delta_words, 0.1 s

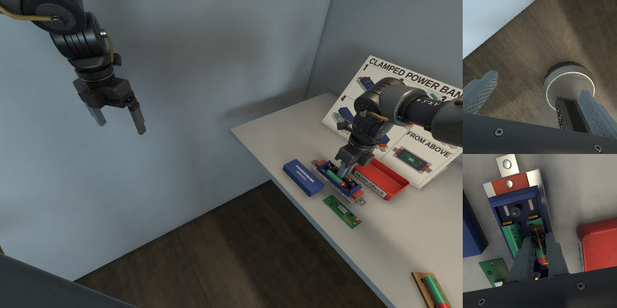R 372 546 449, 0 100 0, 86 0 51, 17. L -283 337 434, 0 100 0, 96 0 -29, 110. Camera 584, 0 72 70, 100 0 0

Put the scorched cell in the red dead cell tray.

R up 19 tipaway 0 close 17 L right 0 tipaway 0
